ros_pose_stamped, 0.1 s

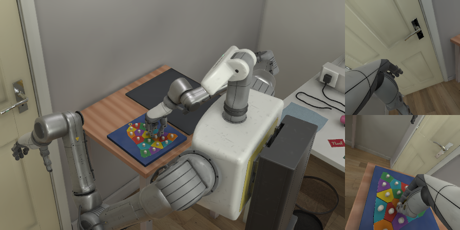R 487 -281 31, 0 0 -100, 70 72 0, 1, tips 16 38 135, 17 63 136, 7 47 77, -11 43 68. L 635 226 224, 0 0 -100, -100 0 0, 104, tips 9 10 133, 25 -112 135, 6 -113 135, -11 -113 131. Base. Camera -297 971 1341, 38 -68 -63, -86 -51 3
right_pose: {position: {x: 0.4870, y: -0.2814, z: 0.0310}, orientation: {x: -0.375, y: -0.927, z: 0.000, w: 0.000}}
right_gripper: {position: 0.0006}
right_thumb: {thumb_x: 0.0164, thumb_y: 0.0381, thumb_z: 0.1348}
right_index: {index_x: 0.0169, index_y: 0.0629, index_z: 0.1364}
right_middle: {middle_x: 0.0071, middle_y: 0.0471, middle_z: 0.0768}
right_ring: {ring_x: -0.0107, ring_y: 0.0434, ring_z: 0.0683}
left_pose: {position: {x: 0.6348, y: 0.2255, z: 0.2244}, orientation: {x: 0.707, y: -0.707, z: -0.002, w: 0.000}}
left_gripper: {position: 0.1037}
left_thumb: {thumb_x: 0.0088, thumb_y: 0.0099, thumb_z: 0.1331}
left_index: {index_x: 0.0249, index_y: -0.1125, index_z: 0.1348}
left_middle: {middle_x: 0.0065, middle_y: -0.1125, middle_z: 0.1353}
left_ring: {ring_x: -0.0114, ring_y: -0.1131, ring_z: 0.1313}
base: {forward: 0.0000, left: 0.0000, turn_left: 0.000}

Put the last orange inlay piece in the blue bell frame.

right_pose: {position: {x: 0.4871, y: -0.2818, z: 0.0309}, orientation: {x: -0.375, y: -0.927, z: 0.001, w: 0.001}}
right_gripper: {position: 0.0019}
right_thumb: {thumb_x: 0.0165, thumb_y: 0.0373, thumb_z: 0.1348}
right_index: {index_x: 0.0169, index_y: 0.0638, index_z: 0.1364}
right_middle: {middle_x: 0.0071, middle_y: 0.0469, middle_z: 0.0771}
right_ring: {ring_x: -0.0107, ring_y: 0.0434, ring_z: 0.0682}
left_pose: {position: {x: 0.6350, y: 0.2254, z: 0.2244}, orientation: {x: 0.707, y: -0.707, z: -0.001, w: 0.000}}
